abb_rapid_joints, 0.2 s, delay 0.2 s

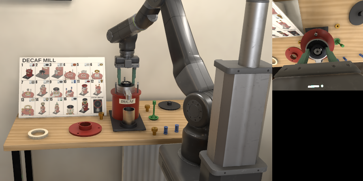R joints -27 41 74 0 65 27, 583 191 189, 0 0 -100, -1 -100 0, 56. Torso joints 491. Base. Camera -926 435 652, 93 -18 -32, -18 -98 3
MoveAbsJ [-26.8,41.0,73.6,-0.1,65.3,27.4], vmax, fine, tool0;
g_MoveTo 56.1;
Set_torso [490.8];
Set_base [0.0,0.0,0.0];

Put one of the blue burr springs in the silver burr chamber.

MoveAbsJ [-26.2,35.2,77.2,-0.1,67.5,27.3], vmax, fine, tool0;
g_MoveTo 32.1;
Set_base [0.1,0.0,0.0];
